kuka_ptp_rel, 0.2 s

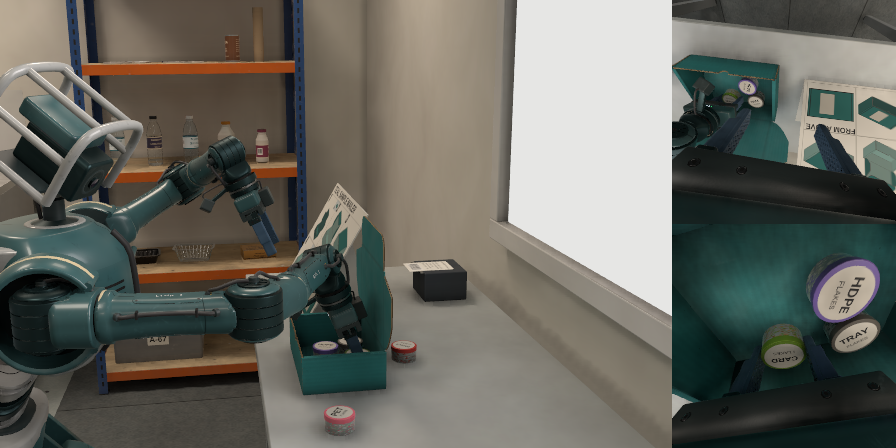R joints 90 8 -91 75 72 -80 68, 570 15 830, 34 1 -94, -1 100 1, 50. L joints 112 54 -78 121 -84 96 -120, 418 194 1021, 41 -6 -91, 14 99 0, 85. Torso joints 255. Base. Camera 315 -1360 1414, 15 96 -22, 99 -16 -1

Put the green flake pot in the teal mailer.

R: PTP_REL {A1 -0.25, A2 -0.09, A3 -0.08, A4 -0.19, A5 -0.13, A6 0.12, A7 -0.08}
R: GRIP(65.7)
